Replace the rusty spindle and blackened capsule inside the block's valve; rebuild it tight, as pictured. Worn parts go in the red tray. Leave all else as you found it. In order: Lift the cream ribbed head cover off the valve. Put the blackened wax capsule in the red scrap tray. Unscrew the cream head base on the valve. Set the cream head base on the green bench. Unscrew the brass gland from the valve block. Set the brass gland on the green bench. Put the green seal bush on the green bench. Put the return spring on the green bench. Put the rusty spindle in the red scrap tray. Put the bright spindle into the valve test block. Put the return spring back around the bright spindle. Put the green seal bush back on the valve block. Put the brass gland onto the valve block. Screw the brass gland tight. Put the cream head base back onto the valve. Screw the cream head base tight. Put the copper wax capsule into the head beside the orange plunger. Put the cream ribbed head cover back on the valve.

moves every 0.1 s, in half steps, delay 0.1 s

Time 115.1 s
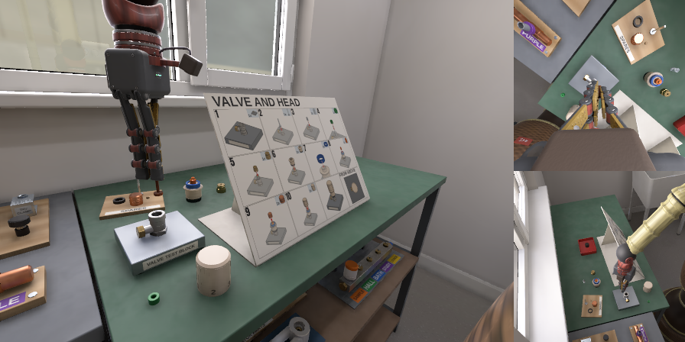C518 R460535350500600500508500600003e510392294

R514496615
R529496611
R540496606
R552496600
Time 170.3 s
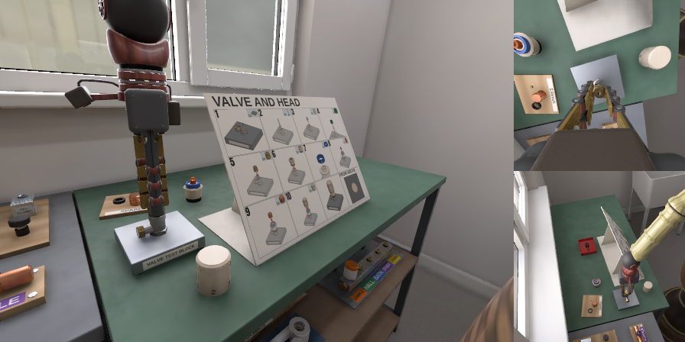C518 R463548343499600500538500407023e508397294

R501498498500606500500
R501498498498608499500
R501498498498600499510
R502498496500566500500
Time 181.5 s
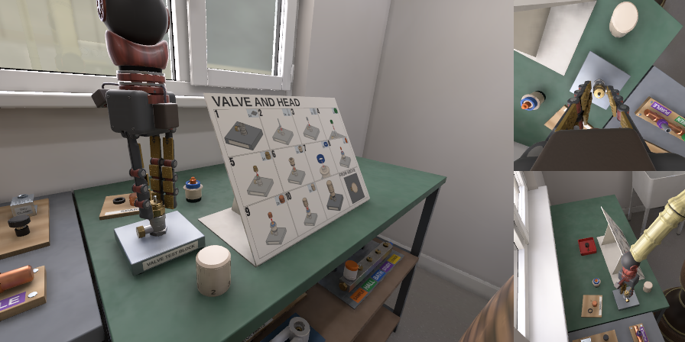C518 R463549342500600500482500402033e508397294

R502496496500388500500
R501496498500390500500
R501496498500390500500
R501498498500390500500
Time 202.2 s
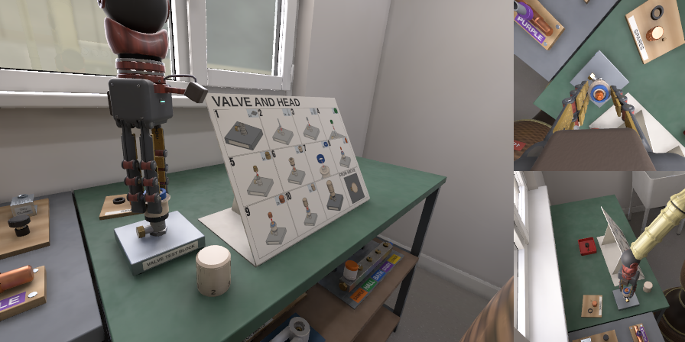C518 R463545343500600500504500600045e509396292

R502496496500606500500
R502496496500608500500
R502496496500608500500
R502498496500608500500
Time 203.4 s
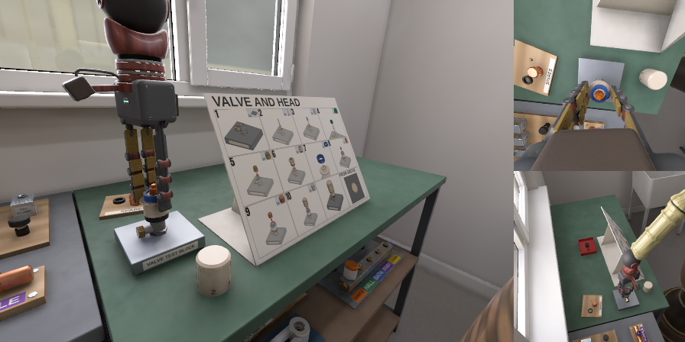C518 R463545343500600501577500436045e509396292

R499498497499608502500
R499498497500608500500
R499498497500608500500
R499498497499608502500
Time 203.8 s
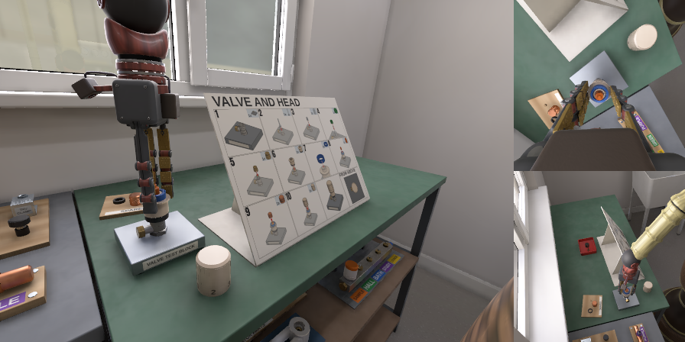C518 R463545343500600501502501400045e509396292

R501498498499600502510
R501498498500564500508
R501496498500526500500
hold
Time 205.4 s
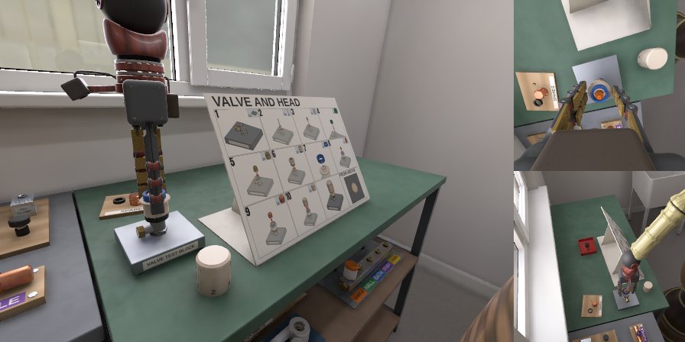C518 R462545343500600500556500417053e509396292

R501498498500390500500
R501496498500390500500
R503496499500390500500
R503496499500390500500
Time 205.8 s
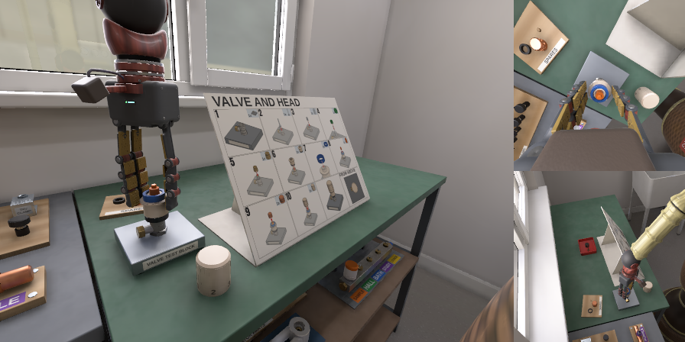C518 R462545342500600500598500480053e509396292

R501498498500390500500
R501496498500390500500
R501496498500390500500
R501496498500390500500
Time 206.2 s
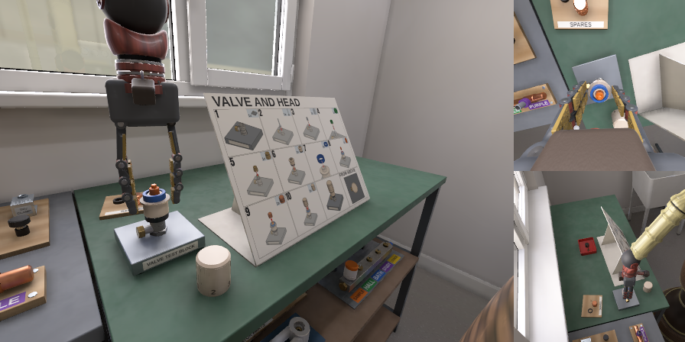C518 R463545342500600500584500554053e509396292

R501498498500390500500
R501498498502390501500
R501496498502396501482
R502496496500428500500
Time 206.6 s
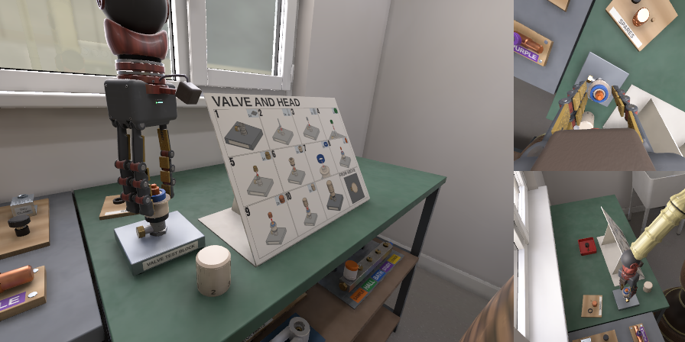C518 R462545343500600500522500598053e509396292

R502496496500464500500
R501498498500488500500
hold
hold
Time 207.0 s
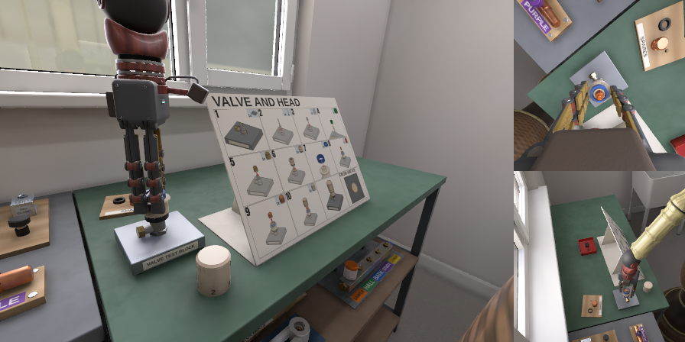C518 R463545343500600500488500599046e509396292

hold
hold
hold
hold
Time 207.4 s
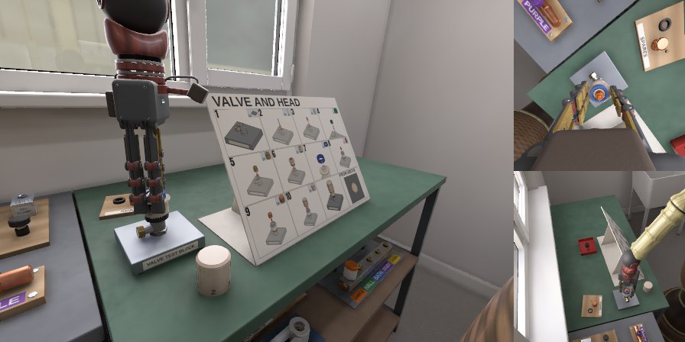C518 R462545343500600500488500599045e509396292

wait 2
R504498497500516500500
R504498497500536500500
R504498497500566500500
R504498497500590500500
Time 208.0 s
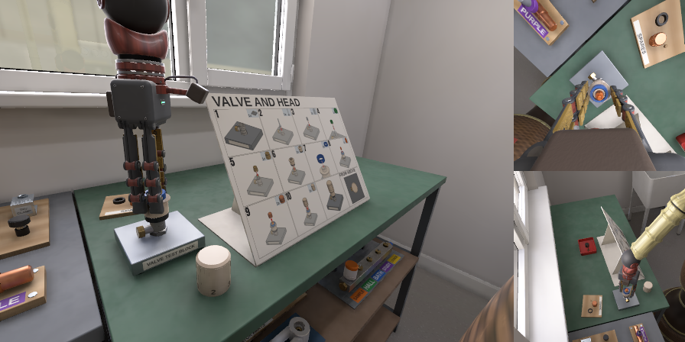C518 R463545343500600500499500600045e509396292

R504498497500604500500
R502498496500608500500
R502498496500608500500
R502498496500608500500
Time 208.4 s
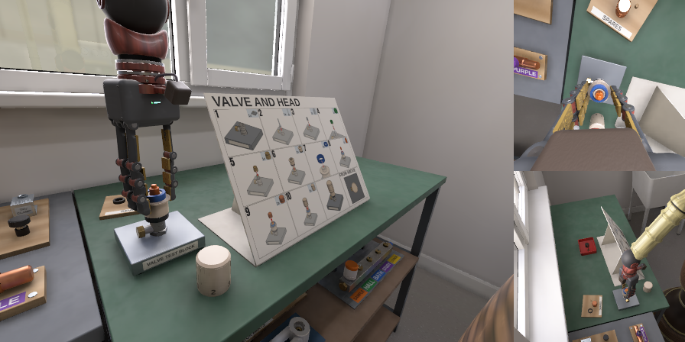C518 R463545343500600500562500579045e509395292

R502498496500608500500
R502498496500608500500
R502500496499608502500
R502500496499608502500
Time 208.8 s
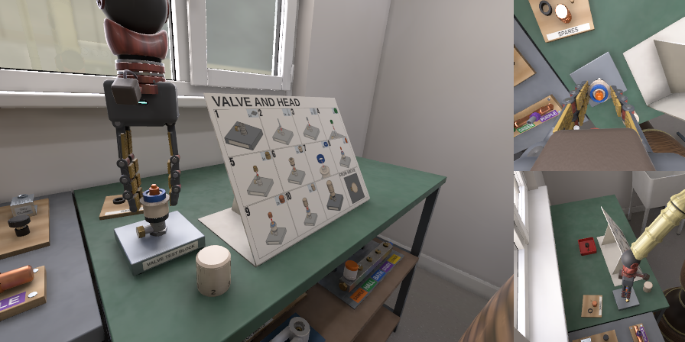C518 R463545343500600501597500524045e509396292

R502500496500608500500
R502500496500608500500
R502500496499606502500
R501500498499606502500
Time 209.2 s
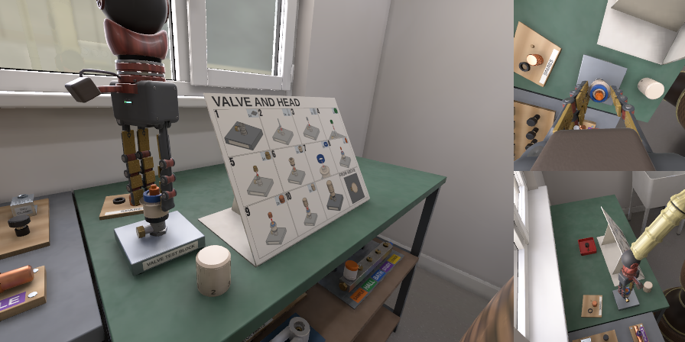C518 R463545343500600500582500443045e509396292

R501500498500608500500
R501500498500608500500
R501500498500608500500
R501500498500608500500
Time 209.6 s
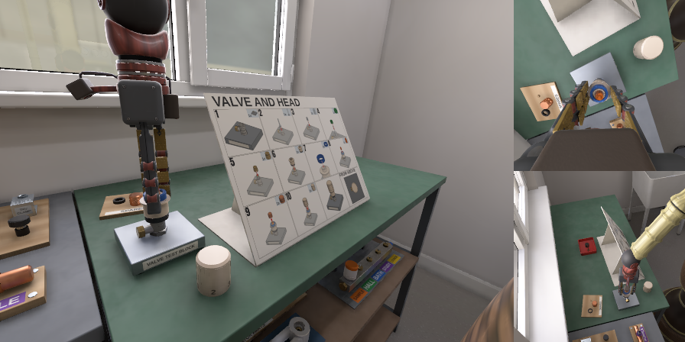C518 R463545343500600500521500402045e509396292

R501500498500608500500
R501500498500600500510
R501498498500566500508
hold
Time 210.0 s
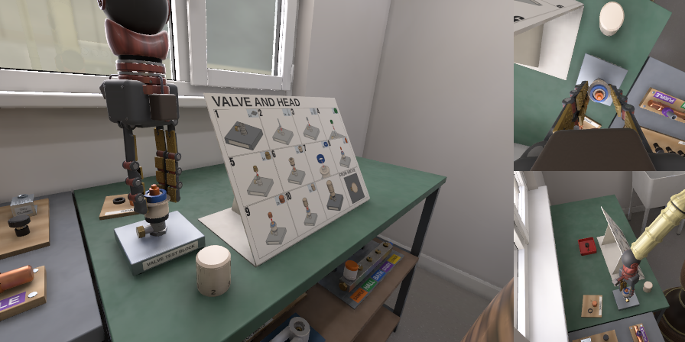C518 R463545342500600500450500414045e509396292

hold
hold
hold
R501496498500492500500
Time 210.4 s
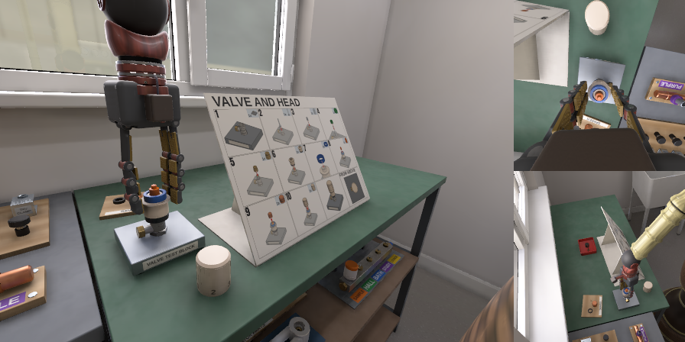C518 R463546342500600500440500420053e509396292

R501496498500458500500
R501496498500418500500
R501496498502394501500
R501498498502390501500
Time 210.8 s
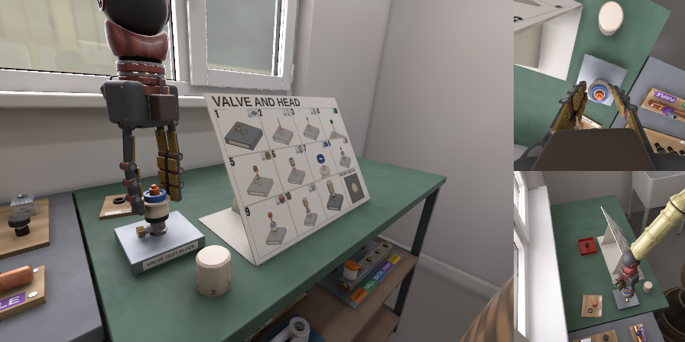C518 R463546343500600500464500407053e509396292

R501498498500390500500
R501496498500390500500
R501496498500390500500
R502496496500390500500
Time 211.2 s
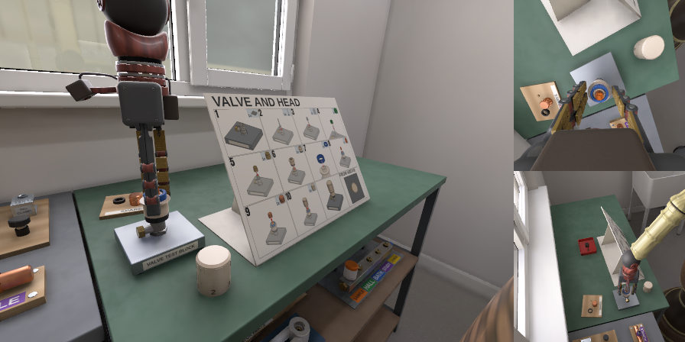C518 R463546343500600500531500405053e509396292

R501496498500390500500
R501496498500390500500
R503498499500390500500
R503498499500390500500
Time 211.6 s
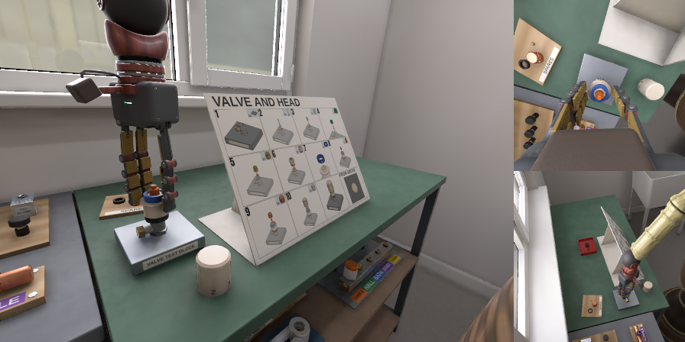C518 R463546343500600500592500462053e509396292

R501496498500390500500
R501496498502390501500
R501496498502390501500
R502498496500390500500
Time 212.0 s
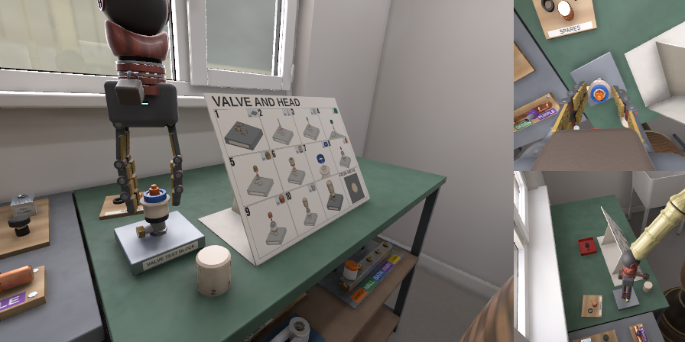C518 R463546343500600500593500537053e509396292

R501496498500390500500
R501496498500390500500
R501496498502390501500
R501498498502396501482
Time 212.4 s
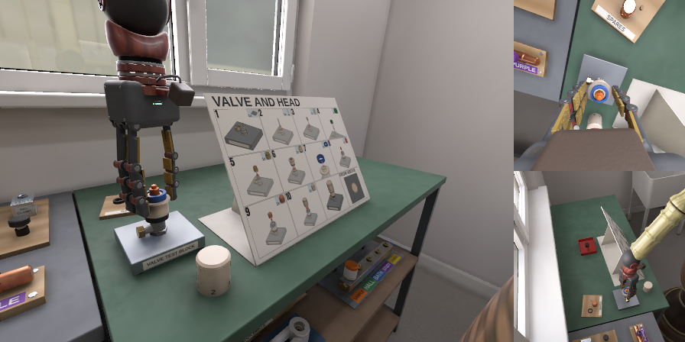C518 R463546343500600500540500592053e509396292

R502498496500428500500
R501496498500464500500
hold
hold
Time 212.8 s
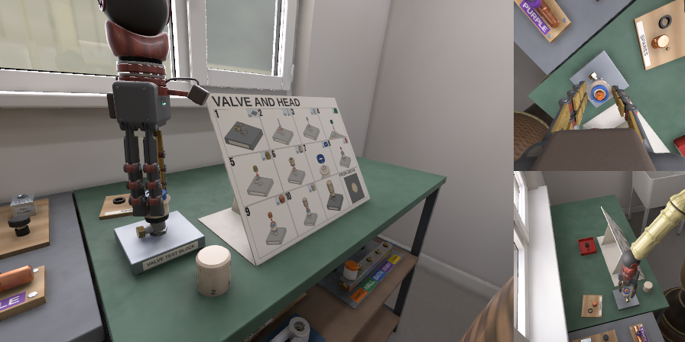C518 R463546342500600500490500600053e509396292

hold
hold
hold
hold
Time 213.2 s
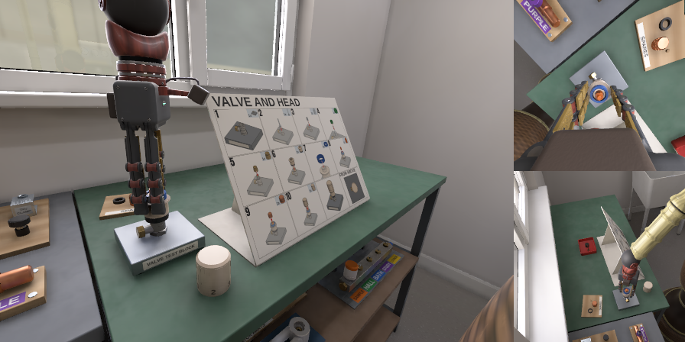C518 R463546343499600500488500599045e509396292

R502496496500514500500
R502496496500534500500
R502496496500566500500
R502496496500590500500
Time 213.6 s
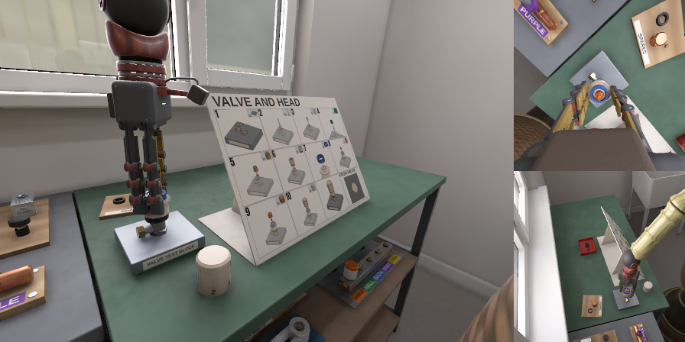C518 R463546343499600500499500600045e509396292

R502496496500604500500
R502496496500608500500
R502496496500608500500
R501496498500608500500
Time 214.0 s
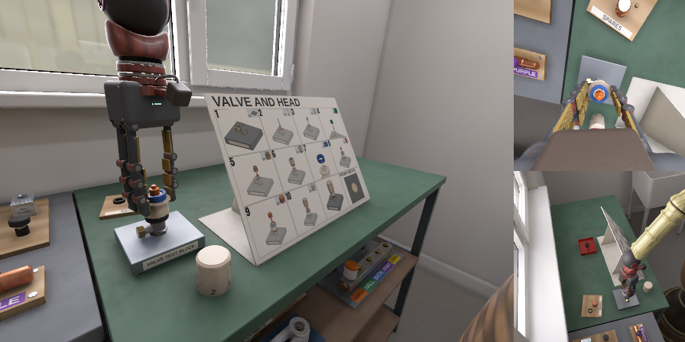C518 R463546343499600500554500584045e509396292

R501496498498608499500
R501496498500608500500
R501496498500606500500
R501496498500606500500
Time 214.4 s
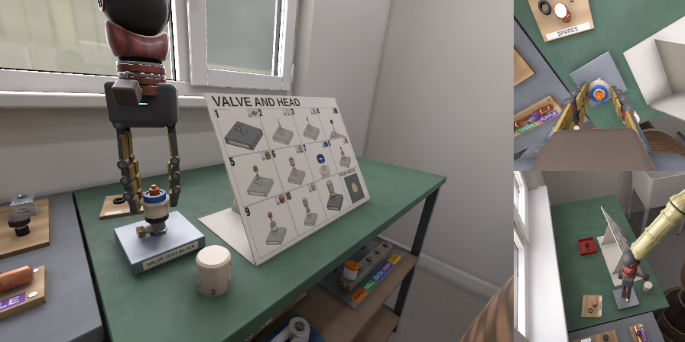C518 R463546343500600500599500515045e509396292

R501496498500608500500
R501496498500608500500
R501496498500608500500
R501496498500608500500
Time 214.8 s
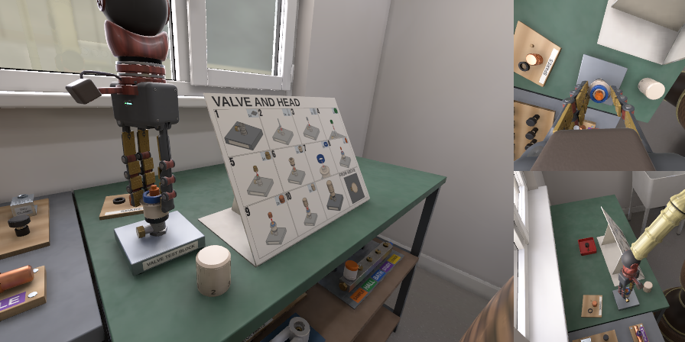C518 R463546343500600500582500443045e509396292

R501496498500608500500
R501496498500608500500
R501496498500606500500
R501496498500606500500
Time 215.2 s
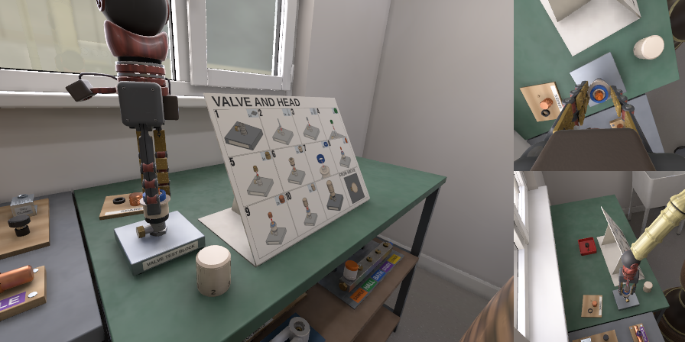C518 R463546342500600500521500402045e509396292

R501496498500608500500
R501496498500602500510
R501496498500566500508
hold
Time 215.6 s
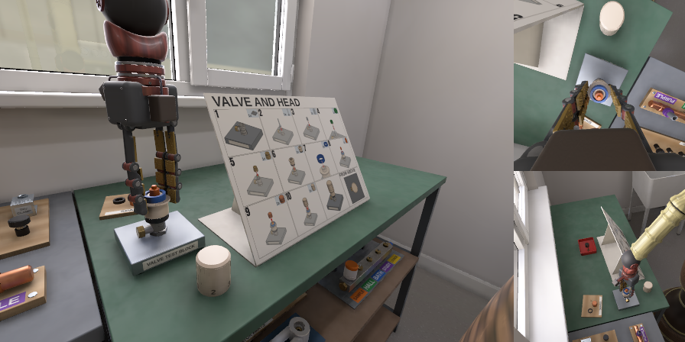C518 R463546342500600500457500410045e509396292

R501496498500504500500
hold
hold
R504498497500492500500
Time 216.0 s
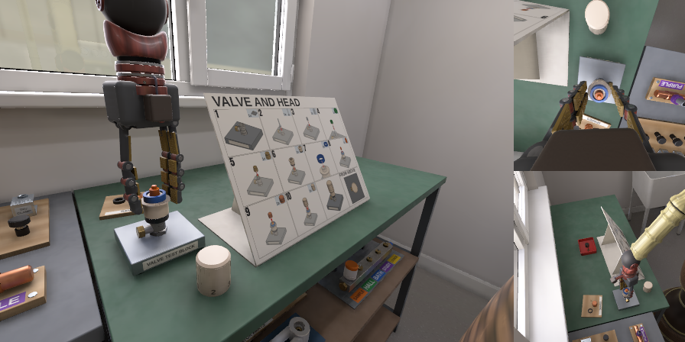C518 R463546343500600500440500420053e509396292

R503498499500456500500
R501496498500418500500
R501496498500396500500
R502496496500390500500
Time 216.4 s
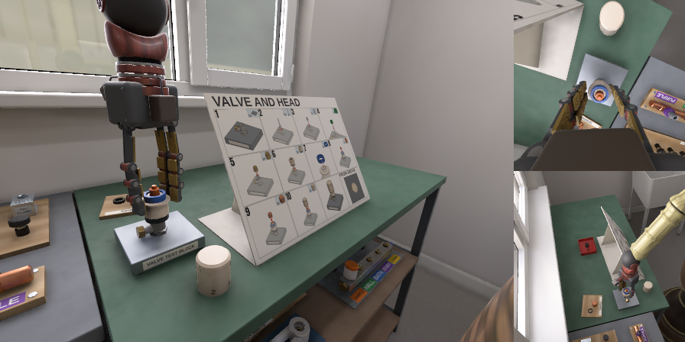C518 R463546343500600500456500410053e509396292

R502498496499390502500
R501496498499390502500
R501496498500390500500
R501496498502390501500
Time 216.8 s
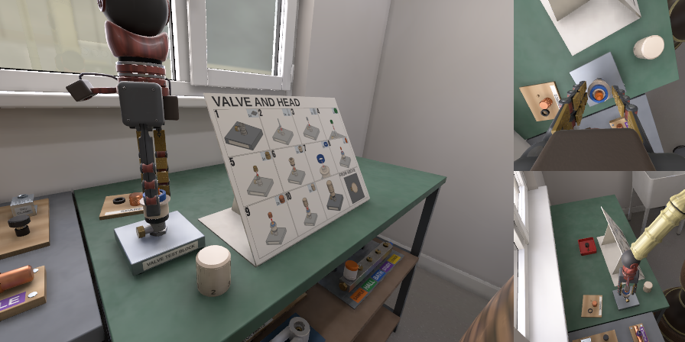C518 R463546342500600500539500408053e509396292

R501498498502390501500
R503498499500390500500
R501496498500390500500
R501496498500390500500
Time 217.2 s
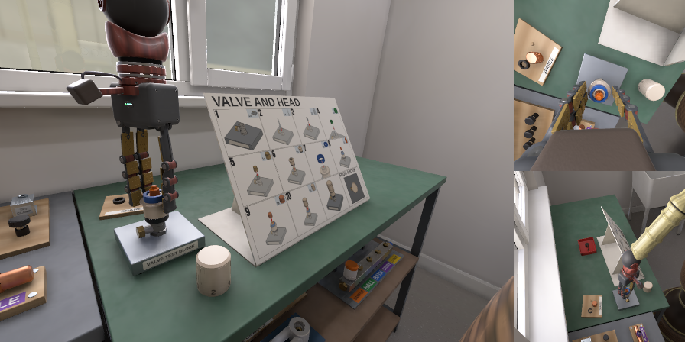C518 R463546343500600500592501462053e509396292

R502496496500390500500
R501496498500390500500
R501496498502390501500
R501496498502390501500
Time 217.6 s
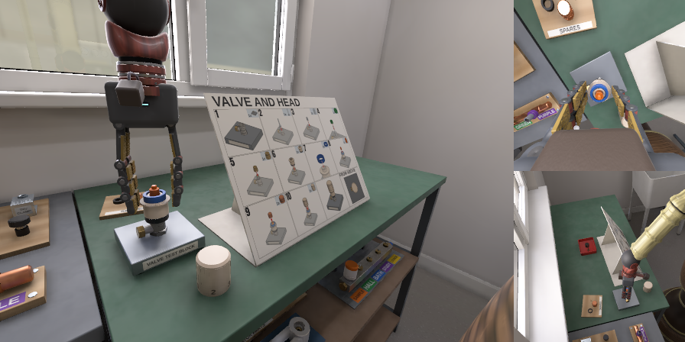C518 R463546342500600500593500537053e509396292

R504498497500390500500
R501496498500390500500
R501496498500390500500
R501496498502396501482
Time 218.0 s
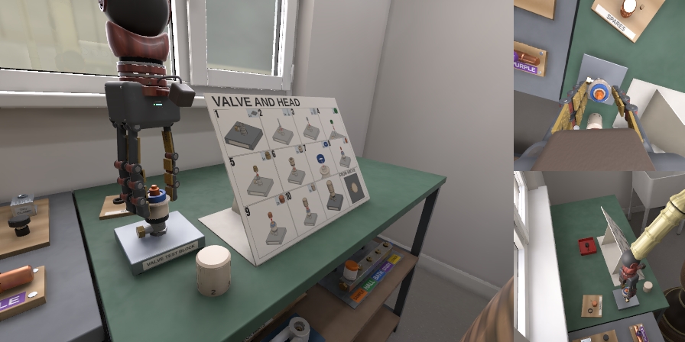C518 R463546342500600500540501591053e509396292

R501498498502428501500
R501498498502464501500
R501496498500488500500
hold
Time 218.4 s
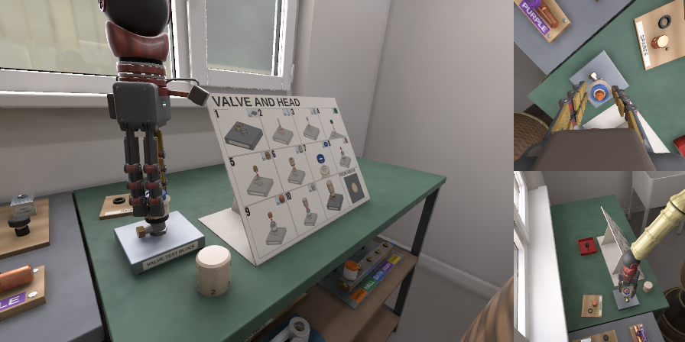C518 R463546343499600500491500600053e509396292

hold
hold
hold
hold
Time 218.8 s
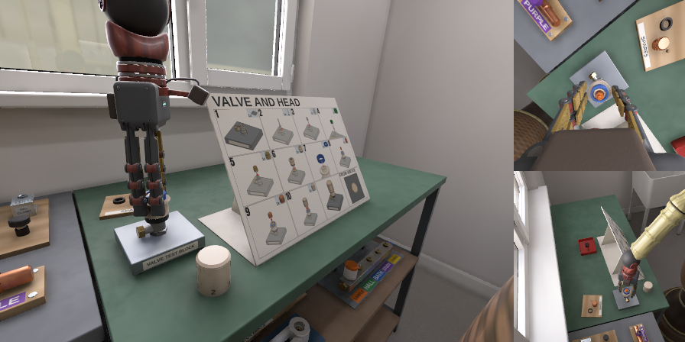C518 R463546343499600500488500599053e509396292

hold
hold
R501496498500516500500
R501496498500534500500
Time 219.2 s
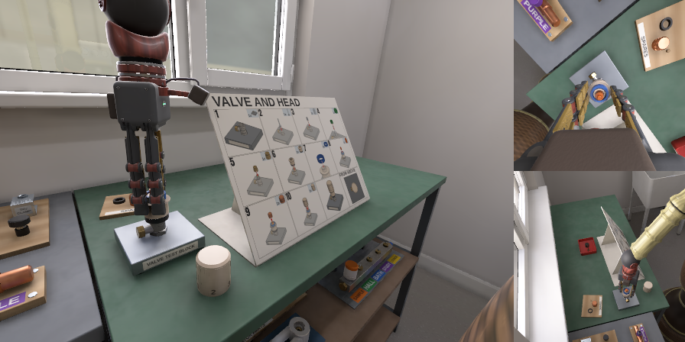C518 R463546343499600500488500599045e509396292

R501496498500564500500
R501496498500588500500
R501496498500602500500
R501496498500604500500
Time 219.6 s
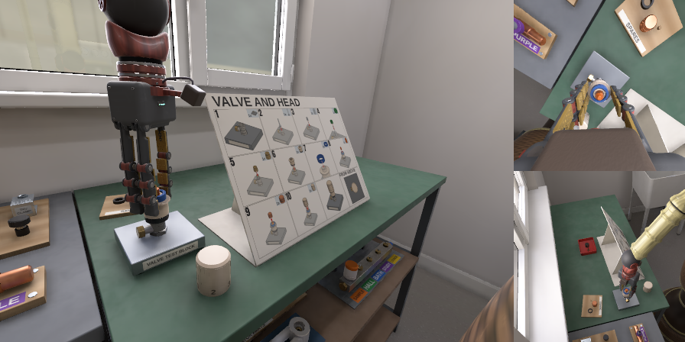C518 R463546343499600500528500596045e509396292

R501496498500604500500
R501496498500604500500
R501496498500604500500
R501496498500604500500
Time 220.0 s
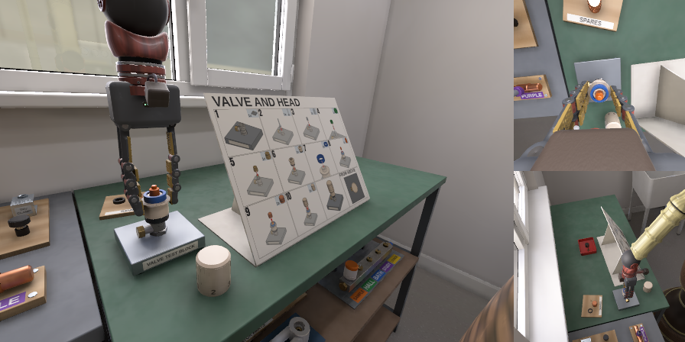C518 R463546343500600500580500561045e509396292

R501496498500604500500
R501496498500604500500
R501496498500606500500
R501496498500600500500
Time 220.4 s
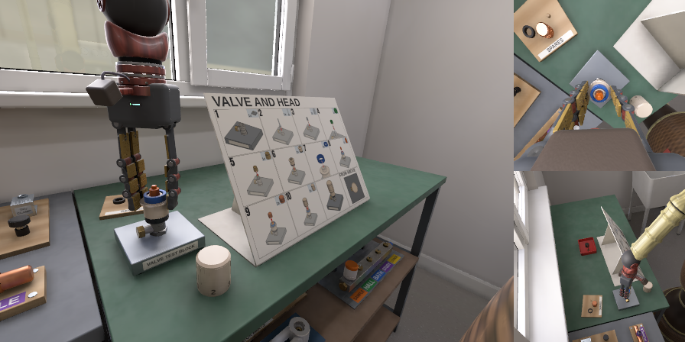C518 R463546343500600500599500483045e509396292

R501496498500578500500
R501496498500554500500
R501496498500540500500
R501496498500538500500
